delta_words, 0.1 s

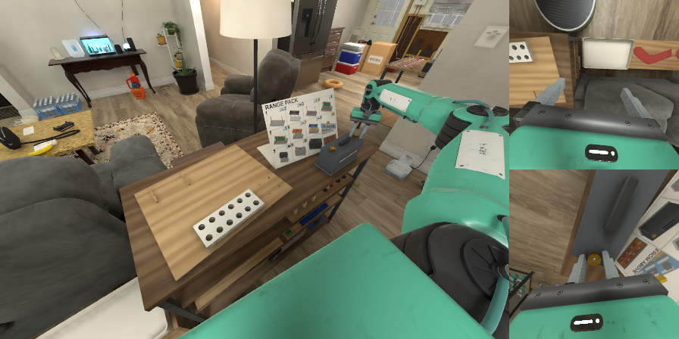R 484 472 706, -1 100 0, -93 -1 37, 32. L -472 236 68, 0 100 0, -89 0 -46, 110. Base. Head -28 45. Camera 602, 0 71 71, 100 0 0

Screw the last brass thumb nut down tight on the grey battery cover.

R right 0 cw 2 close 15 L tipaway 0 E501500
